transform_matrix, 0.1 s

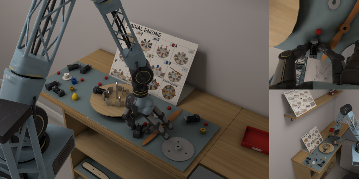R 420 -280 936, 0 0 -100, -4 -100 0, 24, tips 0 -26 176, 30 124 157, 0 22 178, -30 125 157. Base. Camera -526 -553 1844, 77 24 -59, 31 -95 1
matrix: 0.999 -0.037 -0.001 0.420 -0.037 -0.999 0.000 -0.280 -0.001 0.000 -1.000 0.936; gripper: 0.024; thumb: 0.000 -0.026 0.176; index: 0.030 0.124 0.157; middle: 0.000 0.022 0.178; ring: -0.030 0.125 0.157
base: 0.000 0.000 0.000

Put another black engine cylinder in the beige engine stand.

matrix: 0.999 -0.038 -0.001 0.421 -0.038 -0.999 0.000 -0.280 -0.001 0.000 -1.000 0.936; gripper: 0.009; thumb: 0.000 -0.023 0.175; index: 0.030 0.121 0.160; middle: 0.000 0.017 0.176; ring: -0.030 0.122 0.160
